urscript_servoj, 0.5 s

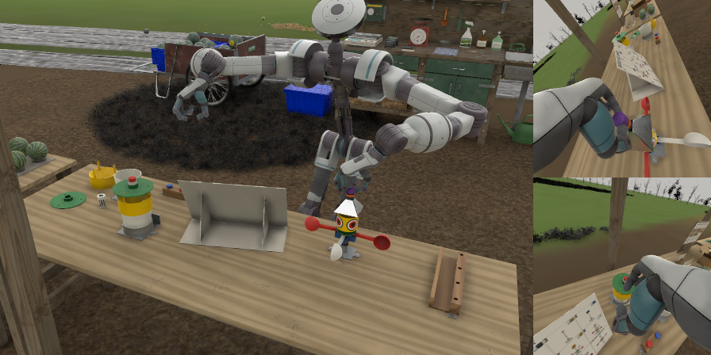R joints 106 49 -73 101 55 -83 92, 829 -216 454, 21 30 -93, 82 -57 0, 20, tips 24 30 133, 25 87 135, 8 54 93. L joints 79 74 -61 100 102 -60 -33, 669 417 271, 0 0 -100, -63 78 0, 13, tips 25 -35 133, 26 -80 136, 9 -55 80. Torso joints 512. Base. Camera 2068 1057 1085, -72 -53 -45, -60 80 1
servoj([1.8449, 0.8492, -1.2735, 1.7648, 0.9577, -1.4519, 1.6034]) # right
rq_move(212) # right
set_thumb([0.024, 0.030, 0.133]) # right
set_index([0.025, 0.087, 0.135]) # right
set_middle([0.008, 0.054, 0.093]) # right
servoj([1.3802, 1.2955, -1.0570, 1.7389, 1.7773, -1.0466, -0.5705]) # left
rq_move(228) # left
set_thumb([0.025, -0.035, 0.133]) # left
set_index([0.026, -0.080, 0.136]) # left
set_middle([0.009, -0.055, 0.080]) # left
set_torso([0.512])
set_base([0.000, 0.000, 0.0000])

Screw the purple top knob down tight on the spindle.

servoj([1.8455, 0.8508, -1.2724, 1.7664, 0.9587, -1.4520, 1.6033]) # right
rq_move(211) # right
set_middle([0.008, 0.054, 0.092]) # right
servoj([1.5115, 1.0493, -1.1037, 1.3981, 2.0219, -1.6836, -1.5540]) # left
rq_move(255) # left
set_thumb([0.025, -0.040, 0.131]) # left
set_index([0.027, -0.073, 0.133]) # left
set_middle([0.009, -0.055, 0.079]) # left
set_base([0.000, 0.000, -0.0001])
